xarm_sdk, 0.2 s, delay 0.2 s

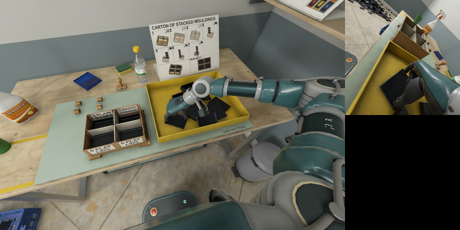R 455 -126 32, 1 0 -100, 18 98 0, 55, tips 10 -4 124, 15 87 125, 6 44 75, -10 40 66, -22 39 60. Base. Camera 122 -22 578, 55 -15 -83, -26 -97 0
arm.set_servo_cartesian([455.2, -126.0, 32.4, -179.9, 0.7, 169.6])
arm.set_gripper_position(485)
arm.move_thumb(9.5, -4.2, 124.5)
arm.move_index(14.8, 87.4, 125.1)
arm.move_middle(6.3, 43.7, 74.7)
arm.move_ring(-10.4, 40.0, 66.1)
arm.move_little(-21.7, 39.1, 60.0)
base.move(0.0, 0.0, 0.0)

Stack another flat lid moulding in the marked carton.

arm.set_servo_cartesian([454.9, -127.7, 31.8, -179.5, 0.6, 169.6])
arm.set_gripper_position(606)
arm.move_thumb(9.7, -10.0, 122.7)
arm.move_index(14.8, 93.3, 124.8)
arm.move_middle(6.3, 43.7, 75.0)
arm.move_ring(-10.5, 40.1, 66.0)
arm.move_little(-21.4, 39.1, 60.1)
